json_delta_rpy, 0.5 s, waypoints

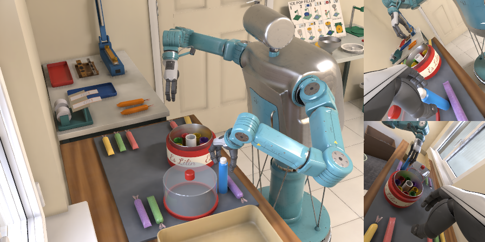R 499 -145 209, 1 0 -100, 53 85 1, 47, tips 16 16 124, 21 78 125, 4 78 125. L 484 256 129, 0 0 -100, -22 98 0, 49, tips 15 -15 124, 21 -79 125, 4 -79 126. Base. Camera 1002 1188 928, -32 -80 -51, -92 40 -4

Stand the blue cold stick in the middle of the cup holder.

{"right": {"position": {"x": -0.1, "y": 0.1, "z": 0.0}, "rotation": {"roll": -0.1, "pitch": 0.0, "yaw": -0.4}, "grip": 0.50, "thumb": {"thumb_x": 0.0, "thumb_y": 0.1, "thumb_z": 0.0}, "index": {"index_x": 0.0, "index_y": 0.2, "index_z": 0.0}, "middle": {"middle_x": 0.0, "middle_y": 0.5, "middle_z": -0.1}}, "left": {"position": {"x": 0.0, "y": 0.3, "z": -0.3}, "rotation": {"roll": -0.1, "pitch": 0.2, "yaw": -0.1}, "grip": 0.39, "thumb": {"thumb_x": 0.0, "thumb_y": -6.0, "thumb_z": 0.0}, "index": {"index_x": 0.0, "index_y": 5.0, "index_z": 0.0}, "middle": {"middle_x": 0.0, "middle_y": 6.0, "middle_z": 0.0}}, "base": {"forward": 0.0, "left": 0.3, "turn_left": 0.0}}
